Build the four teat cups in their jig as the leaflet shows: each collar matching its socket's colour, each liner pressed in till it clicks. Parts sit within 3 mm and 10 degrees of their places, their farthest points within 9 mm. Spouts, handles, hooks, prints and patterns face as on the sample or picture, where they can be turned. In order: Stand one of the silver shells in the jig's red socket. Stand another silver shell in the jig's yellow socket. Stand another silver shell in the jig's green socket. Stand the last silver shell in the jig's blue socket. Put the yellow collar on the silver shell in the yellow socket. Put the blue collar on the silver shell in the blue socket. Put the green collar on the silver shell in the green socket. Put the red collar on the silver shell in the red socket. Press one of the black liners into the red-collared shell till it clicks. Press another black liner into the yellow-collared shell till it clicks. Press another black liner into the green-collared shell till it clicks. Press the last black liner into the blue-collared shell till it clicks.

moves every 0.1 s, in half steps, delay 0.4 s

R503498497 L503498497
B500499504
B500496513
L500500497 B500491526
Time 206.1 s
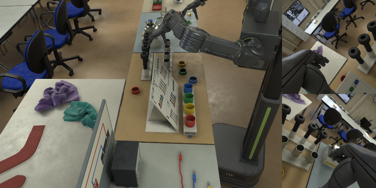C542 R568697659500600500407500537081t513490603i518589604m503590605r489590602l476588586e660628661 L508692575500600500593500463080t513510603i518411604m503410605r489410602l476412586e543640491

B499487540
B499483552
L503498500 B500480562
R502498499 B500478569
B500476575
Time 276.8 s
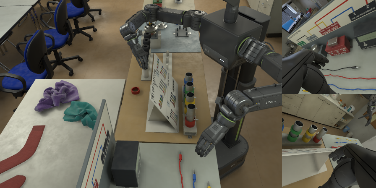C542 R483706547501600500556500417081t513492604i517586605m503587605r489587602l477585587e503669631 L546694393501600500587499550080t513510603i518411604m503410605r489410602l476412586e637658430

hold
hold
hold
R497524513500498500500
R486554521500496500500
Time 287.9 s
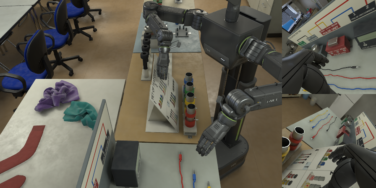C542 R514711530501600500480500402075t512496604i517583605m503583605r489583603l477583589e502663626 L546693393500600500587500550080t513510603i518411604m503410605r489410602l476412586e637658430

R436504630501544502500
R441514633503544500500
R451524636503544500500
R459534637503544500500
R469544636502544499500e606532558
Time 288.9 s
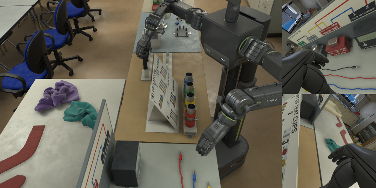C542 R487713583501600499425500434075t512496604i517583605m503583605r489583603l477583589e542674667 L546693393500600500587500550080t513510603i518411604m503410605r489410602l476412586e637658430

R498526558
R500514528502510499500
hold
hold
hold
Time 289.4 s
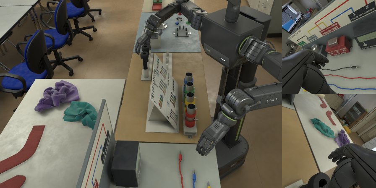C542 R486723605500600499411500455075t512496604i517583605m503583605r489583603l477583589e557678671 L546693393500600500587500550080t513510603i518411604m503410605r489410602l476412586e637658430

R504518499500500503500t500503500i501497500m500497500r500498500l500498501
R506538498t500509500i501492500m500491500r500493500l500493503
R504550499t500512500i500488500m500487500r500489500l500489503
R503546500t500512500i500489500m500488500r500489500l500489502
R503534500t500512500i500488500m500488500r500489500l500489500
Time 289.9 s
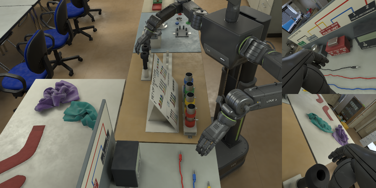C542 R485725608501600500409501459075t512496604i517583605m503583605r489583603l477583589e559678671 L546693393500600500587500550080t513510603i518411604m503410605r489410602l476412586e637657430

R503522500t500499500i500488500r500489500l500489500
Rt501505500i500499500m501499500r500495500l500498500
Rt502517498i499495499m501498499
Rt503530495i499490498m501495499
Rt504531494i499486498m500492499
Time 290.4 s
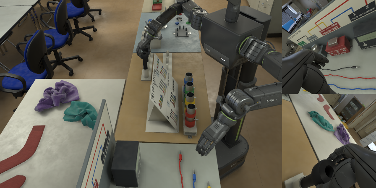C542 R486732608500600500409500459049t512507604i518569606m503569605r489569603l477569592e559678671 L546693393500600500587500550080t513510603i518411604m503410605r489410602l476412586e637657430

Rt504530493i499482497m501488498r500499500l500499500
R500498500500498500500i499480496m501486497r500496500l500496500
R501484502500494500500i500480496m501486497e506506501
R501466502500488500500t502526492
R501436502500480500500t500519496i500488498m500491499
